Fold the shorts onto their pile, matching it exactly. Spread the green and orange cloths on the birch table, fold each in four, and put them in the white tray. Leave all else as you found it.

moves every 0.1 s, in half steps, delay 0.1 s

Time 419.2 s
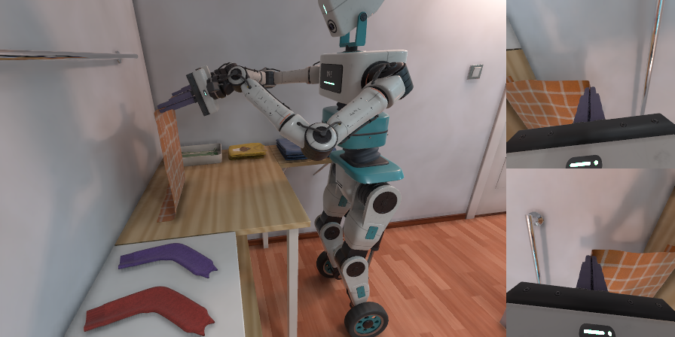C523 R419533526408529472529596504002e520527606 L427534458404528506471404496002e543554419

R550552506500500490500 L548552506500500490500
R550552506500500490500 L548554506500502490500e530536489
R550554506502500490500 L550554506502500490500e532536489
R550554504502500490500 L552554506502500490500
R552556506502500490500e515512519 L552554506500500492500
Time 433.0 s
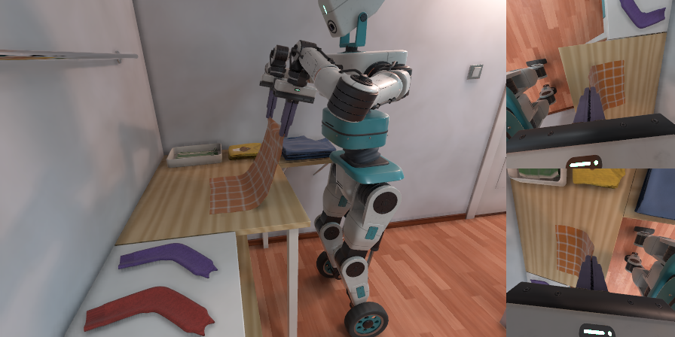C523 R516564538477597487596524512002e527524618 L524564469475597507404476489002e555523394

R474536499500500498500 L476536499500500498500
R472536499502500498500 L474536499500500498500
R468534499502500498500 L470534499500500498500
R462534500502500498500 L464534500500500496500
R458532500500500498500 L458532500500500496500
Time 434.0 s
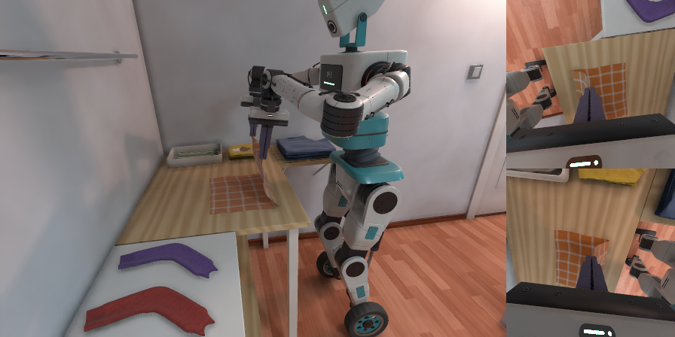C523 R496584537485598490598516512002e526534615 L504584469483598507402484489002e551533399

R452540496 L454542496500500496500
R452542496500500498500 L454542496
R454542496500500496500 L454542496502500498500
R454544496 L456544496502500498500
R454544496500500498500 L458544496500500496500
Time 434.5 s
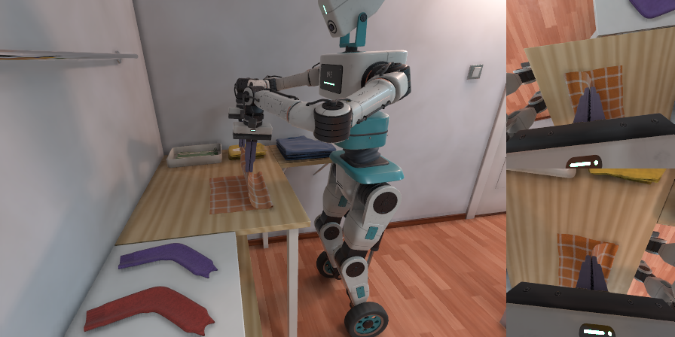C523 R483595537489599490599512512002e524537610 L491596468487599507401488488002e547538404

R456544496500500498500 L458542496
R458544496502500498500 L458542498500500498500
R460542496502502498500 L460542496500500496500
R460542496502502498500 L460542496
R460542496502500498500 L464542496500500498500
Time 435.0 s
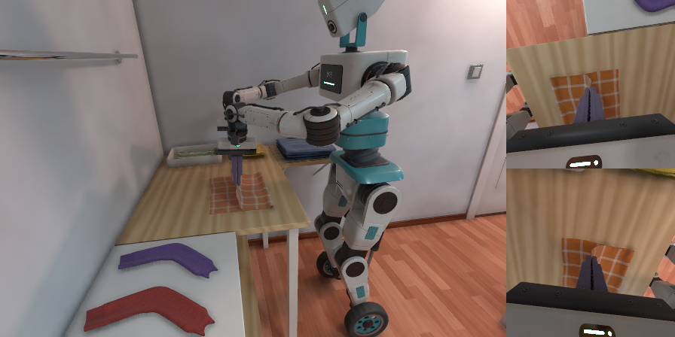C523 R470608535493599491599508512002e521542601 L480608466491599507401492488002e542542412

R462540496502500498500 L466540496498500498500
R466538498 L466538496498500498500
R468538497500500498500 L468536497500500498500
R470534497 L470534497
R470532497 L470532495500500500500
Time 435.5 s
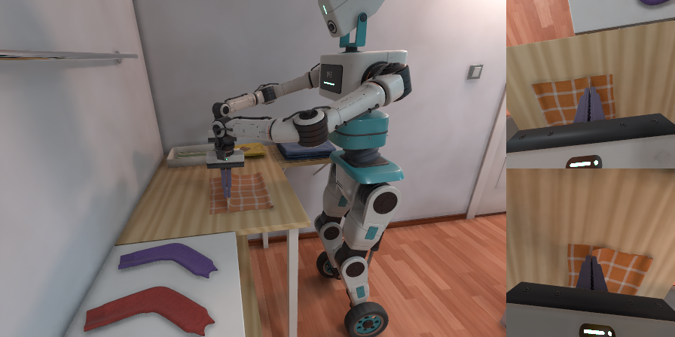C523 R460619534496600492599505512002e518545590 L470619465494600507401495489002e538545422

R472530497502500500500 L474528495500500498500
R478526497 L478524497
R486514499500500500500 L486516499
hold
hold
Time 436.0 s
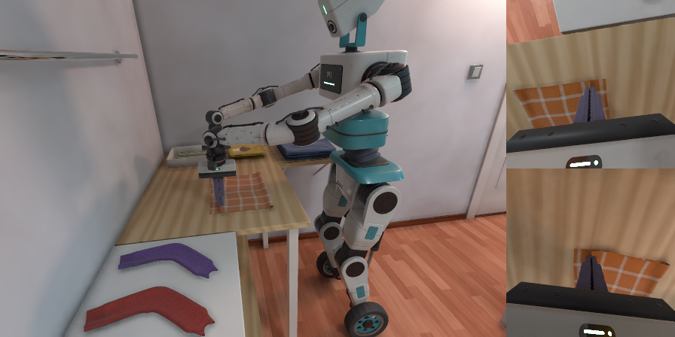C523 R454626534497600493599504512002e517547580 L464626464496600507401497489002e535547431

hold
hold
hold
hold
R492508496 L494506500
R484514493 L488512499
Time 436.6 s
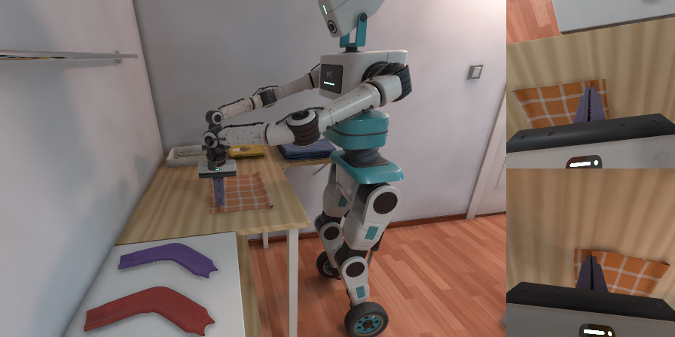C523 R453626534497600493599504512002e517547580 L463627464495600507401496489002e535547431

R482514493 L486514501
R484512497 L488514501
R490510498 L492510500
R494508500 L494508498
R496504500
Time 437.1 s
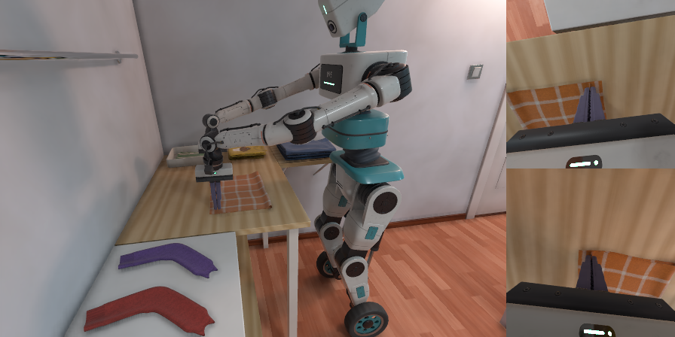C523 R450630532497600493599504512002e517547572 L460630464495600507401496488002e534548436

R498502500500500500514 L500502500500500500514
hold
hold
R498500500 L500502500
hold
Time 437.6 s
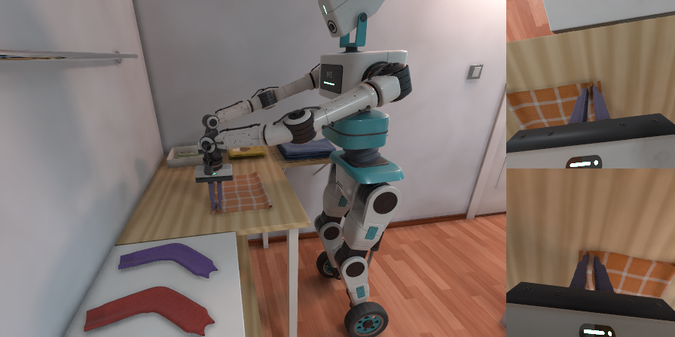C523 R449630533497600493599504512016e517547571 L460630464495600507401496488016e534548437

R500498498
R500498500500500500518 L498498500500500500518
hold
R498500500500500500517 L498498500500500500517
R496498500 L498498500
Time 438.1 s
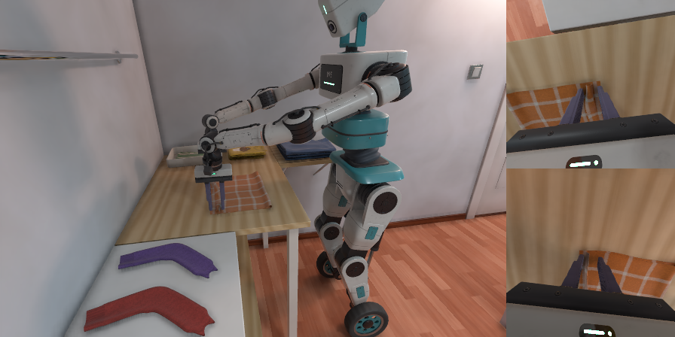C523 R449630533497600493599504512045e517547570 L460630464495600507401496489045e534548438

R496496498500500500504 L496496500500500500504
R494494500 L496494500
R494490500 L496490500
R494482498 L496482498
R494476498 L496476498
